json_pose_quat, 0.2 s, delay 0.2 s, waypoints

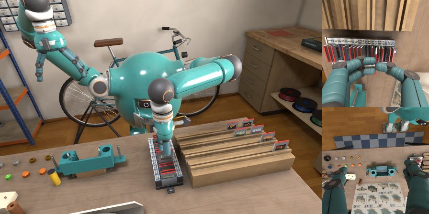R 311 -310 324, 0 0 -100, 0 100 0, 126, tips 0 -75 146, 12 74 147, -12 74 147. L 537 -1 99, 0 0 -100, 100 -1 0, 0, tips 0 8 128, 12 -7 130, -12 -7 130. Base. Camera 1010 -64 598, -83 11 -55, 17 98 -6
{"right": {"position": [0.311, -0.310, 0.324], "rotation": [0.000, 0.000, 1.000, 0.000], "gripper": 0.126, "thumb": [0.000, -0.075, 0.146], "index": [0.012, 0.074, 0.147], "middle": [-0.012, 0.074, 0.147]}, "left": {"position": [0.537, -0.001, 0.099], "rotation": [0.000, -0.709, -0.705, 0.002], "gripper": 0.000, "thumb": [0.000, 0.008, 0.128], "index": [0.012, -0.007, 0.130], "middle": [-0.012, -0.007, 0.130]}, "base": [0.000, 0.000, 0.000]}

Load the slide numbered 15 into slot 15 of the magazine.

{"left": {"position": [0.537, -0.001, 0.089], "rotation": [-0.003, -0.709, -0.705, 0.004], "thumb": [0.000, -0.001, 0.122], "index": [0.012, 0.002, 0.125], "middle": [-0.012, 0.002, 0.125]}}
